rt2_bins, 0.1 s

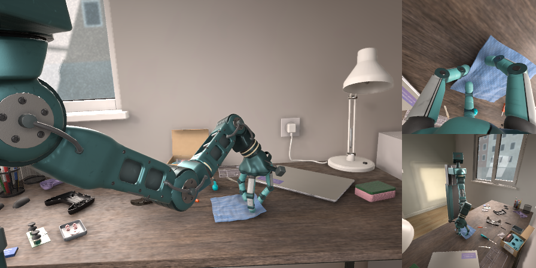R 559 -329 16, 0 0 -100, -21 98 0, 44, tips 0 -7 151, 37 22 152, -36 21 152. Camera -217 -275 397, 97 13 -21, 12 -99 -6

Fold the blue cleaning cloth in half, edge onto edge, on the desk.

0 128 128 128 128 128 128 165 128 128 128 128 128 128 129 128 128
